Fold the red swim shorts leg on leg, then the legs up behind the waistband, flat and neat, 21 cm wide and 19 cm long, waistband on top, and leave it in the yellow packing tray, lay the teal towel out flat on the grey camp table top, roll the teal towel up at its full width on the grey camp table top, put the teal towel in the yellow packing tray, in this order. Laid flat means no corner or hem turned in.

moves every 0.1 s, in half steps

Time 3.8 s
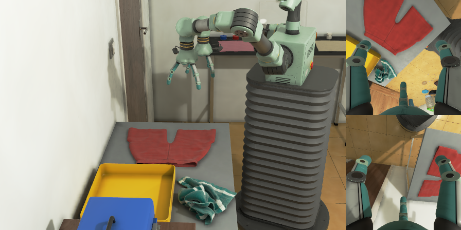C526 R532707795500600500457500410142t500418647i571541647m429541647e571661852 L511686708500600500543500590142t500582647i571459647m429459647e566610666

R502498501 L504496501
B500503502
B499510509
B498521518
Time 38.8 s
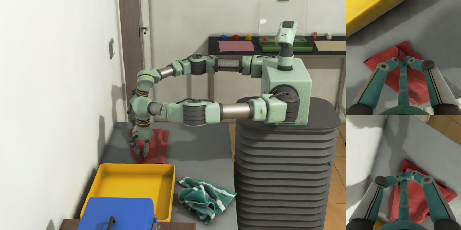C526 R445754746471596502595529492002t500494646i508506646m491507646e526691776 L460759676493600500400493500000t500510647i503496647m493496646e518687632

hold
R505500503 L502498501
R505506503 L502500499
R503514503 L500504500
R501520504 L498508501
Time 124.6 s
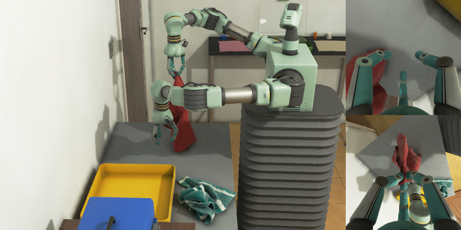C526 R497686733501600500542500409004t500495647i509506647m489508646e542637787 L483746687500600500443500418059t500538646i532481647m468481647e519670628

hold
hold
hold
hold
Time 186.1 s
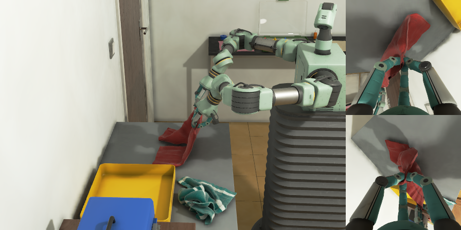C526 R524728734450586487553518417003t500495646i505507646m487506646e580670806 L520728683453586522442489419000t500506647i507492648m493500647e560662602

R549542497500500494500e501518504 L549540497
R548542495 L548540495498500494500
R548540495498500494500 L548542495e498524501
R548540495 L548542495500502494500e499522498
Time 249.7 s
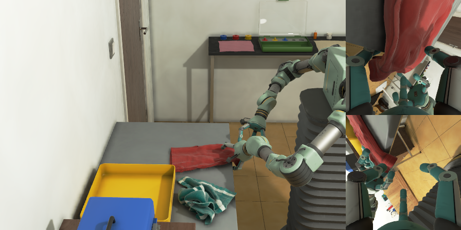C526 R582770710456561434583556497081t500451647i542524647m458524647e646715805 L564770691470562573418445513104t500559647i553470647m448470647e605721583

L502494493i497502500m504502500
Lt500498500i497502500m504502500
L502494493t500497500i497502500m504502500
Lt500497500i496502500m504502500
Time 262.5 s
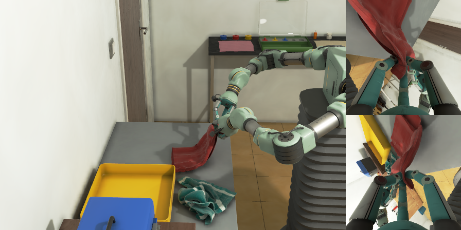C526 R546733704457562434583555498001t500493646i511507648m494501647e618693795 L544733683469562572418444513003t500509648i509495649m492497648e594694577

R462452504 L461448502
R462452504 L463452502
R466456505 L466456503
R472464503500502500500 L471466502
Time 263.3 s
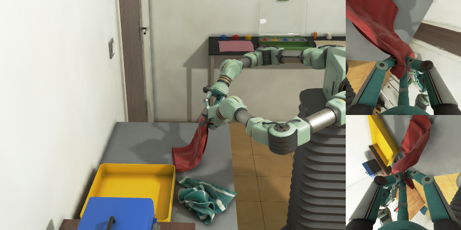C526 R536723704457562434583555497001t500493646i511507648m494501647e613688792 L534723684469562572418444513003t500509648i509495649m492497648e590687581

L504494499
hold
R501496502 L502494499
R497490503 L498490499
R492484502 L492482500e494488508
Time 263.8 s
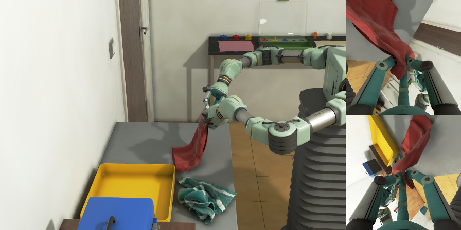C526 R535722704457562434583555497001t500493646i511507648m494501647e613687792 L534722684469562572418444513003t500509648i509495649m492497648e590687581

R484474502 L484472500500500500500e489480513
R478464502 L478464502
R472456503 L473456501
R470450504 L469448502
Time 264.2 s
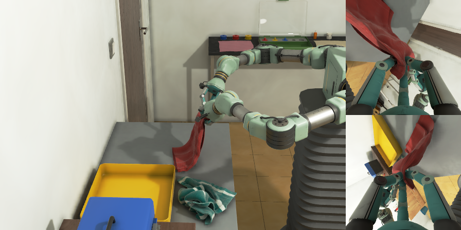C526 R531717705457562434583555497001t500493646i511507648m494501647e610685790 L529717684469562572418444513003t500509648i509495649m492497648e588683583

R470446504 L469446502
R469446502 L472446503
R471446502 L474446503
R476446502 L476444502
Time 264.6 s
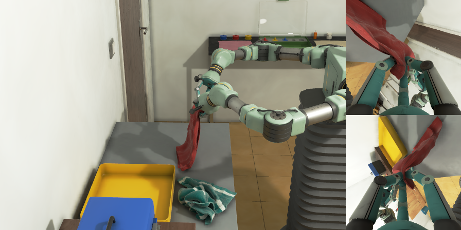C526 R525708705457562434583555497001t500493646i511507648m494501647e607680787 L524708685470562572418444513003t500509648i509495649m492497648e586679587

R478446502501500502500 L478444502
R482446501 L482444501
R486444502 L486444502
R488444501 L490444501
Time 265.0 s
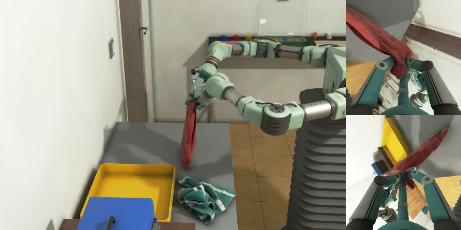C526 R521699706457562434583556497001t500493646i511507648m494501647e605675784 L520699685470562572418444513003t500509648i509495649m492497648e585673590

R492442500 L492444502
R494444500 L494444500500500500500
R496442501 L496442501
R496444501 L496440501
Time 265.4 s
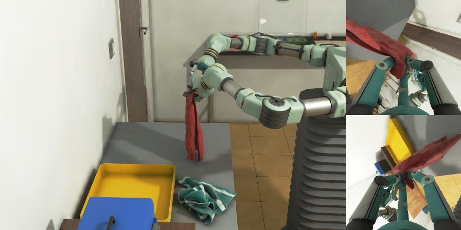C526 R520689706457562434583556497001t500493646i511507648m494501647e604669782 L518690686470562573418444513003t500509648i509495649m492497648e584668592

R498442501 L496440501
R498442501 L498442499
R498440501 L498440499
R498440501 L500440500
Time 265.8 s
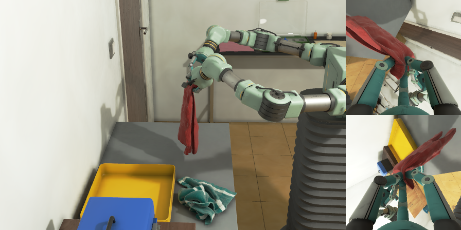C526 R519680706457562434583556497001t500493646i511507648m494501647e603664780 L517680686470562573418445513003t500509648i509495649m492497648e584662594

R500440500 L500438500
R500440500 L500440500
R500442500 L500442500
R502446499 L502448499
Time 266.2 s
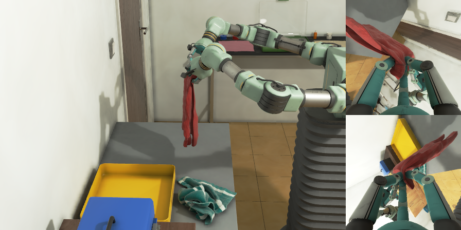C526 R518670706457562434583556497001t500493646i511507648m494501647e602657778 L516670686470562572418444513003t500509648i509495649m492497648e584656596

R502456499 L502458499
R504468499 L504468499
L504480499
hold
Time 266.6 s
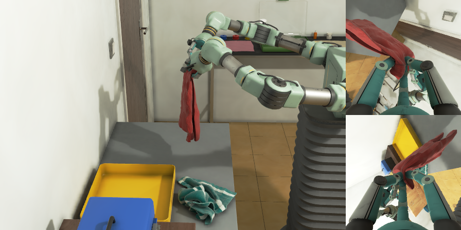C526 R518665706457562434583556497001t500493646i511507648m494501647e602654776 L516665686470562572418444513003t500509648i509495649m492497648e584652598

hold
hold
hold
R504496501
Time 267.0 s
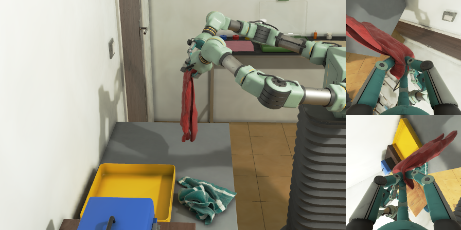C526 R518665706457562434583556497001t500493646i511507648m494501647e602654776 L516665686470562572418444513003t500509648i509495649m492497648e584652598

hold
hold
hold
hold
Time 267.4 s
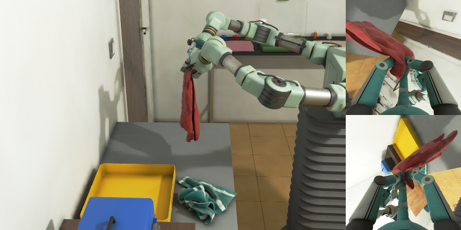C526 R518665706457562434583556497001t500493646i511507648m494501647e602654776 L516665686470562572418444513003t500509648i509495649m492497648e584652598

hold
hold
hold
hold
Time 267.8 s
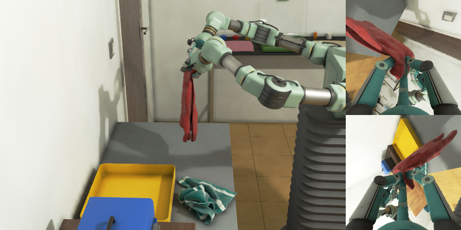C526 R518665706457562434583556497001t500493646i511507648m494501647e602654776 L516665686470562572418444513003t500509648i509495649m492497648e584652598

hold
hold
hold
hold
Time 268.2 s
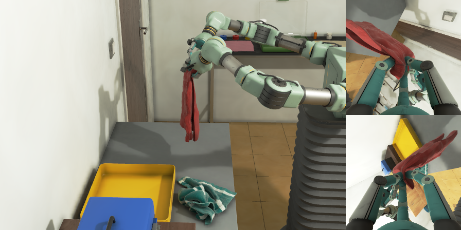C526 R518665706457562434583556497001t500493646i511507648m494501647e602654776 L516665686470562572418444513003t500509648i509495649m492497648e584652598

hold
hold
hold
hold
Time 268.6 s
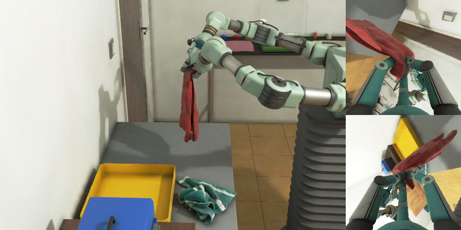C526 R518665706457562434583556497001t500493646i511507648m494501647e602654776 L516665686470562572418444513003t500509648i509495649m492497648e584652598

hold
hold
hold
hold
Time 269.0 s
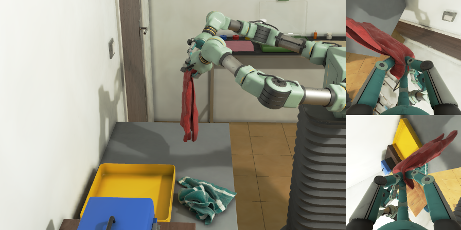C526 R518665706457562434583556497001t500493646i511507648m494501647e602654776 L516665686470562572418444513003t500509648i509495649m492497648e584652598

hold
hold
hold
hold
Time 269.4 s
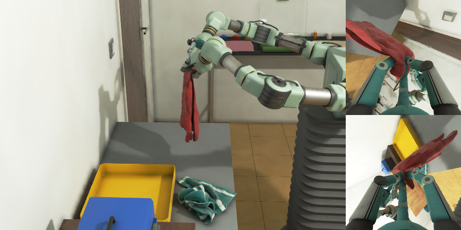C526 R518665706457562434583556497001t500493646i511507648m494501647e602654776 L516665686470562572418444513003t500509648i509495649m492497648e584652598

hold
hold
hold
hold
hold
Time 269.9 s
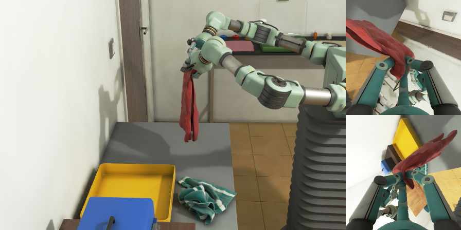C526 R518665706457562434583556497001t500493646i511507648m494501647e602654776 L516665686470562572418444513003t500509648i509495649m492497648e584652598

hold
hold
hold
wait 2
B501501500
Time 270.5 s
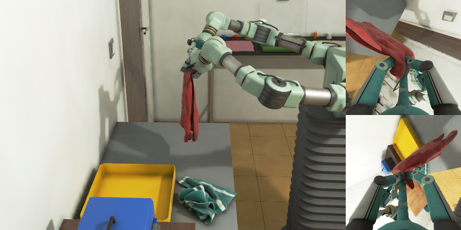C526 R518665706457562434583556497001t500493646i511507648m494501647e602654776 L516665686470562572418444513003t500509648i509495649m492497648e584652598

B505505500
B511512500
B517520500
L495502489502500499500 B523527500
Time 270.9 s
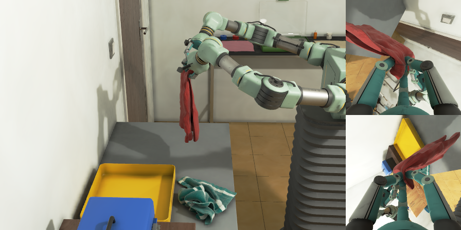C526 R513665702456561434583556497001t500493646i511507648m494501647e597654772 L512665682470562572418444513003t500509648i509495649m492497648e579652594

B530534500
B535540500
B539545500
B542549500
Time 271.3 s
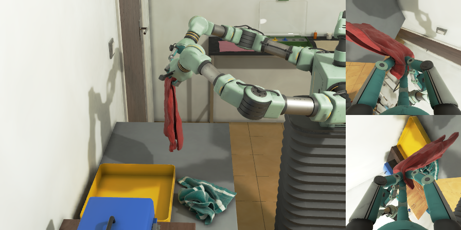C526 R496665685457562434583556497001t500493646i511507648m494501647e582654757 L494665665470562573418444513003t500509648i509495649m492497648e564653579

B545551500
B546553500
B546554501
B545554501
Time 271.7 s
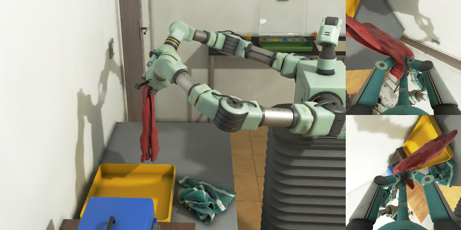C526 R474665664457562434583556497001t500493646i511507648m494501647e561654737 L473665644470562573418444513003t500509648i509495649m492497648e543653559

B544551500
B542548500
B539544500
B534539500
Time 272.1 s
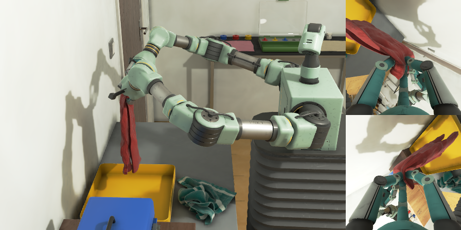C526 R455665646457562434583556498001t500493646i511507648m494501647e541654719 L454665625470561573418444513003t500509648i509495649m492497648e523653540

B528533500
B523526500
B517519500
B510512500
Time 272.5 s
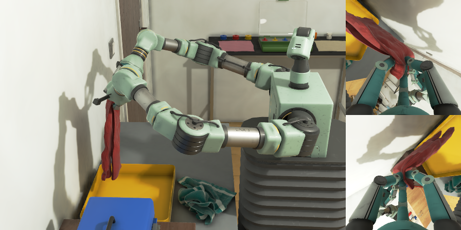C526 R445665636457562434583556498001t500493646i511507648m494501647e530654709 L444665616470561573418444513003t500509648i509495649m492497648e512652529

hold
hold
hold
hold
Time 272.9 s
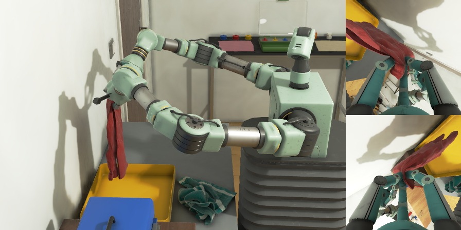C526 R446664637456561434583556497001t500493646i511507648m494501647e529654707 L445664617470562573418444513003t500509648i509495649m492497648e511652528

hold
hold
hold
hold
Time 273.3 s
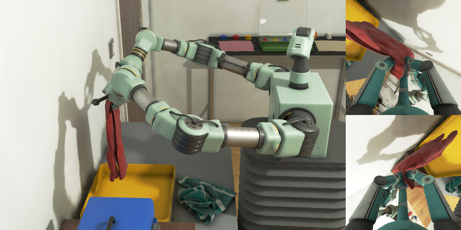C526 R445665636457562434583555498001t500493646i511507648m494501647e529654707 L443665616470562573418445513003t500509648i509495649m492497648e511653528

L506494500
hold
hold
hold
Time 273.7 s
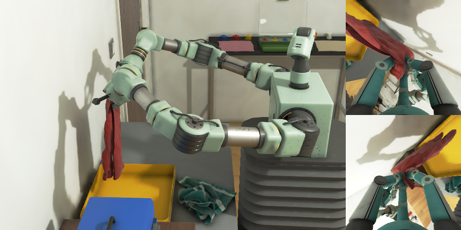C526 R445665637457562434583556497001t500493646i511507648m494501647e529654707 L444665616470562573418444513003t500509648i509495649m492497648e511652528

hold
hold
hold
hold
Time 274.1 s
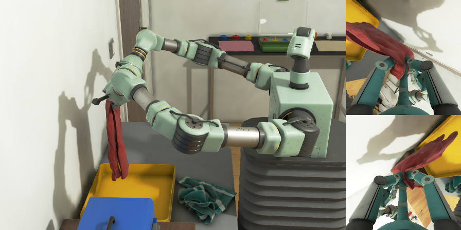C526 R445665636457562434583556497001t500493646i511507648m494501647e529654707 L444665616470562573418444513003t500509648i509495649m492497648e511652528

hold
hold
hold
hold
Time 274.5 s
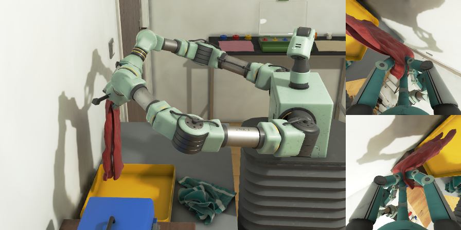C526 R445665636457562434583556497001t500493646i511507648m494501647e529654707 L444665616470562573418444513003t500509648i509495649m492497648e511652528

hold
hold
hold
hold
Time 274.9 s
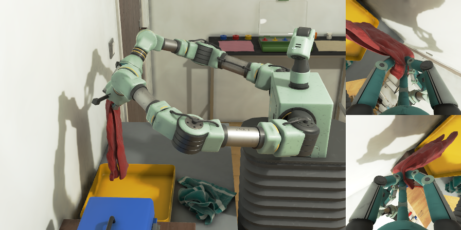C526 R445665636457562434583556497001t500493646i511507648m494501647e529654707 L444665616470562573418444513003t500509648i509495649m492497648e511652528

hold
hold
hold
hold
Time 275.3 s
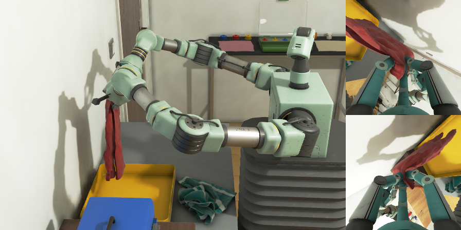C526 R445665636457562434583556497001t500493646i511507648m494501647e529654707 L444665616470562573418444513003t500509648i509495649m492497648e511652528

hold
hold
hold
hold
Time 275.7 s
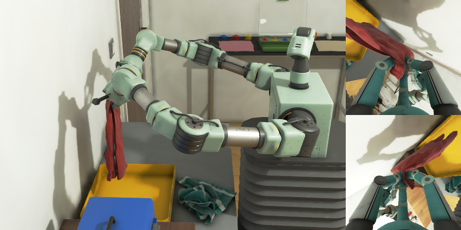C526 R445665636457562434583556497001t500493646i511507648m494501647e529654707 L444665616470562573418444513003t500509648i509495649m492497648e511652528

hold
hold
hold
hold
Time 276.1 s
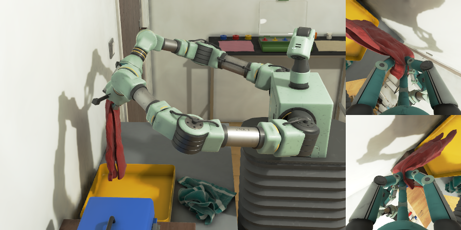C526 R445665636457562434583556497001t500493646i511507648m494501647e529654707 L444665616470562573418444513003t500509648i509495649m492497648e511652528

hold
hold
hold
hold
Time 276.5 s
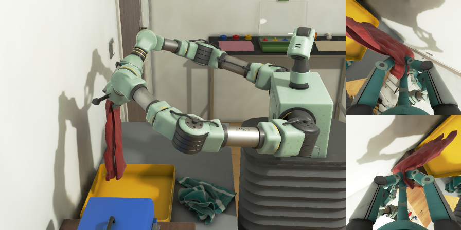C526 R445665636457562434583556497001t500493646i511507648m494501647e529654707 L444665616470562573418444513003t500509648i509495649m492497648e511652528

hold
hold
hold
hold
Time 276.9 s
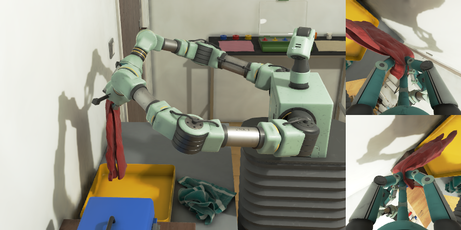C526 R445665636457562434583556497001t500493646i511507648m494501647e529654707 L444665616470562573418444513003t500509648i509495649m492497648e511652528

hold
hold
hold
hold
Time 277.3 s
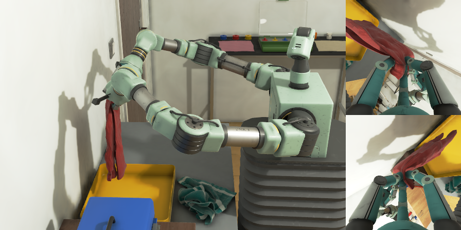C526 R445665636457562434583556497001t500493646i511507648m494501647e529654707 L444665616470562573418444513003t500509648i509495649m492497648e511652528

hold
hold
hold
hold
hold
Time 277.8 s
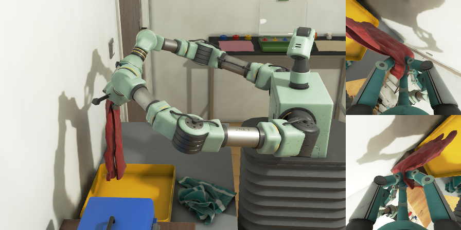C526 R445665636457562434583556497001t500493646i511507648m494501647e529654707 L444665616470562573418444513003t500509648i509495649m492497648e511652528

hold
hold
hold
hold
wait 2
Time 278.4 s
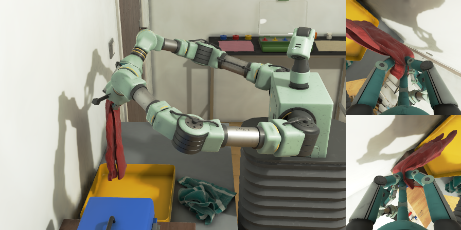C526 R445665636457562434583556497001t500493646i511507648m494501647e529654707 L444665616470562573418444513003t500509648i509495649m492497648e511652528

hold
hold
hold
hold
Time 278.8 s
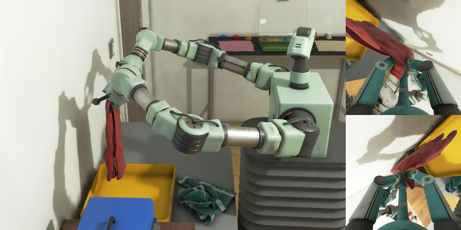C526 R445665636457562434583556497001t500493646i511507648m494501647e529654707 L444665616470562573418444513003t500509648i509495649m492497648e511652528

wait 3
R508498498 L508498498
R513500494 L513500494
R521502492 L521502492
R526504489 L526504489
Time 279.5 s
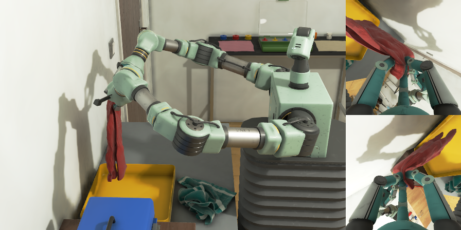C526 R447666636457562434583556497001t500493646i511507648m494501647e530654708 L446665615470562573418444513003t500509648i509495649m492497648e512653527

R529506486 L530506488
R531506485 L531508485
R531508485 L531510485
R531510485 L531510483
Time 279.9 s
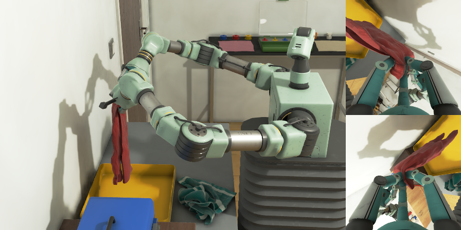C526 R452667633456562434583556497001t500493646i511507648m494501647e531655711 L450667613469561573418444513003t500509648i509495649m492497648e513654521

R529512484 L529510484
R529512484 L527512484
R527514484 L527514486500502500500
R527514484 L525514485
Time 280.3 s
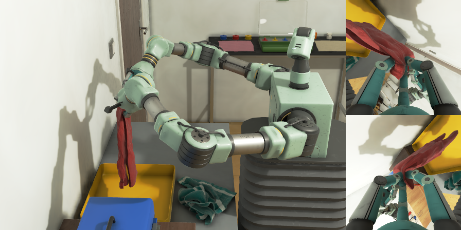C526 R456670630456562434583556497001t500493646i511507648m494501647e532657713 L455670610470561573418444513003t500509648i509495649m492497648e515656516

R525516485 L525514485
R523516485 L523514485
R521516484 L523516485
R522516484 L521518484
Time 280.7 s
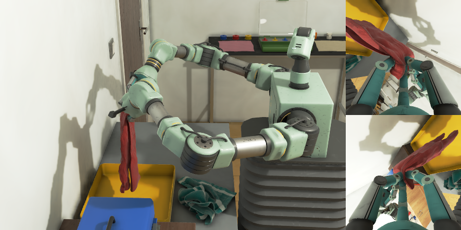C526 R460673627457562434583556497001t500493646i511507648m494501647e533658714 L458673608470561573418444513003t500509648i509495649m492497648e517659512

R522520482 L520520482
R522522482 L522522482
R520524482 L519524480
R518524483 L518524483
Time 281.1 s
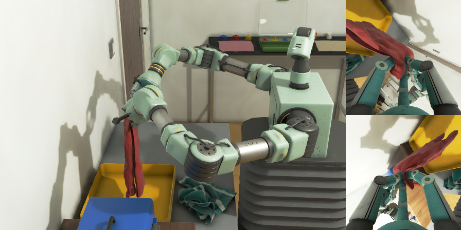C526 R463678624457562434583556497001t500493646i511507648m494501647e533660714 L461678604470561573418444513003t500509648i509495649m492497648e519661507

R516524483 L516524483
R515524486 L515526486
R512526491 L512526491
R509526494 L509526494
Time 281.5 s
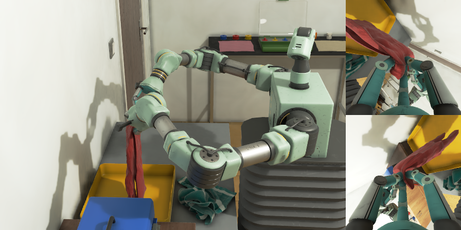C526 R465683622457562434583556497001t500493646i511507648m494501647e532663714 L463683602470561573418444513003t500509648i509495649m492497648e521664504

R501528498 L504526499
R498528501 L498528501
R492530502 L490528503
R488530503 L486530502
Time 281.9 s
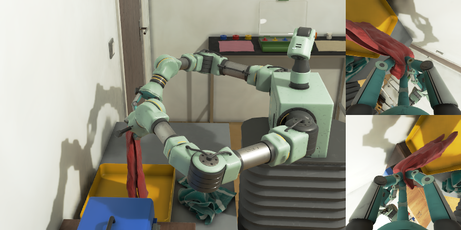C526 R464688622457562434583556497001t500493646i511507648m494501647e532666715 L462688602470561573418444513003t500509648i509495649m492497648e521668503

R484528502 L484528502
R482526503 L484524502
R482520503501500502500 L482520503499500502500
R480516503499502504500 L480516501499500504500
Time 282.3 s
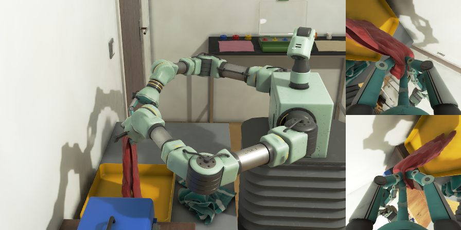C526 R460693622456562434583556498001t500493646i511507648m494501647e531669713 L458693602470562573418444514003t500509648i509495649m492497648e520670505

R480512503500502508500 L480514501500498508500
R476512504500500508500 L478512502501498510500
R474510503501500510500 L476510504501500510500
R472510503501500510500 L472508503500500508500
